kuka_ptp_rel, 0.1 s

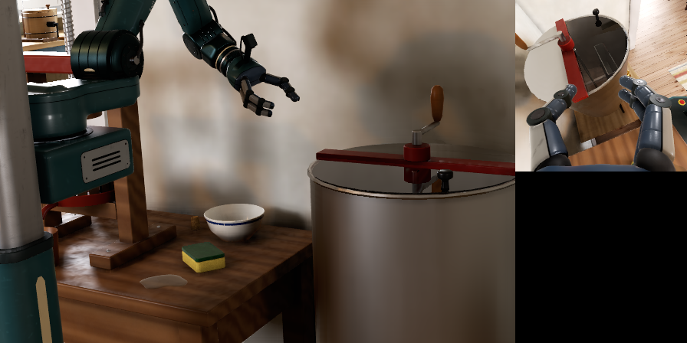R joints 9 -10 33 115 -62 71 -111, 459 -207 357, -20 -84 -51, -93 32 -17, 51, tips 0 -38 122, 10 28 123, -10 28 123. Torso joints 710. Camera -934 -996 626, 83 50 -24, 51 -86 -5

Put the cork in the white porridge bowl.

PTP_REL {A1 -0.39, A2 0.97, A3 1.05, A4 -2.68, A5 4.68, A6 -1.11, A7 0.81}
GRIP(39.8)
SET_thumb({thumb_x 0.0, thumb_y 2.8, thumb_z 0.0})
SET_index({index_x 0.0, index_y -1.4, index_z 0.0})
SET_middle({middle_x 0.0, middle_y -1.4, middle_z 0.0})
